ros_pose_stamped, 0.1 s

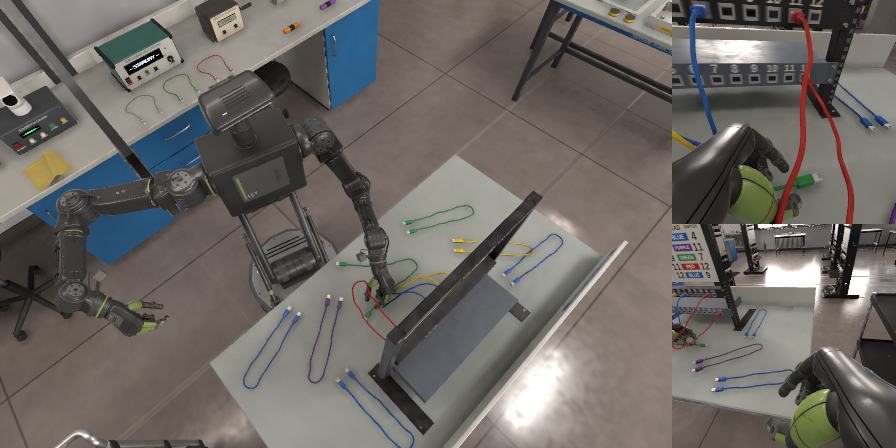R 330 -421 287, -12 63 -77, 98 18 0, 14, tips 15 26 124, 15 67 125, 6 44 74, -10 40 66, -22 39 60. L 512 174 44, 24 -60 -77, -93 -37 -1, 14, tips 14 -26 124, 15 -68 125, 6 -44 74, -10 -40 66, -21 -39 60. Base. Camera 859 -54 1322, -47 17 -87, 44 90 -6
right_pose: {position: {x: 0.3303, y: -0.4215, z: 0.2865}, orientation: {x: -0.603, y: -0.722, z: -0.216, w: 0.261}}
right_gripper: {position: 0.0140}
right_thumb: {thumb_x: 0.0148, thumb_y: 0.0264, thumb_z: 0.1240}
right_index: {index_x: 0.0153, index_y: 0.0671, index_z: 0.1249}
right_middle: {middle_x: 0.0062, middle_y: 0.0439, middle_z: 0.0741}
right_ring: {ring_x: -0.0100, ring_y: 0.0402, ring_z: 0.0659}
right_little: {little_x: -0.0215, little_y: 0.0388, little_z: 0.0599}
left_pose: {position: {x: 0.5125, y: 0.1737, z: 0.0441}, orientation: {x: 0.776, y: -0.530, z: 0.286, w: 0.189}}
left_gripper: {position: 0.0144}
left_thumb: {thumb_x: 0.0144, thumb_y: -0.0262, thumb_z: 0.1241}
left_index: {index_x: 0.0152, index_y: -0.0677, index_z: 0.1252}
left_middle: {middle_x: 0.0064, middle_y: -0.0435, middle_z: 0.0743}
left_ring: {ring_x: -0.0098, ring_y: -0.0403, ring_z: 0.0665}
left_little: {little_x: -0.0215, little_y: -0.0392, little_z: 0.0600}
base: {forward: 0.0000, left: 0.0000, turn_left: 0.000}

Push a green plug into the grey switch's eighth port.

right_gripper: {position: 0.0143}
right_thumb: {thumb_x: 0.0149, thumb_y: 0.0268, thumb_z: 0.1240}
right_index: {index_x: 0.0147, index_y: 0.0672, index_z: 0.1248}
right_middle: {middle_x: 0.0062, middle_y: 0.0437, middle_z: 0.0735}
right_ring: {ring_x: -0.0101, ring_y: 0.0402, ring_z: 0.0657}
right_little: {little_x: -0.0213, little_y: 0.0388, little_z: 0.0600}
left_pose: {position: {x: 0.5163, y: 0.1706, z: 0.0415}, orientation: {x: 0.776, y: -0.530, z: 0.286, w: 0.188}}
left_gripper: {position: 0.0126}
left_thumb: {thumb_x: 0.0154, thumb_y: -0.0282, thumb_z: 0.1241}
left_index: {index_x: 0.0152, index_y: -0.0657, index_z: 0.1251}
left_middle: {middle_x: 0.0057, middle_y: -0.0435, middle_z: 0.0740}
left_ring: {ring_x: -0.0105, ring_y: -0.0404, ring_z: 0.0661}
left_little: {little_x: -0.0213, little_y: -0.0393, little_z: 0.0600}
base: {forward: 0.0000, left: 0.0002, turn_left: 0.000}
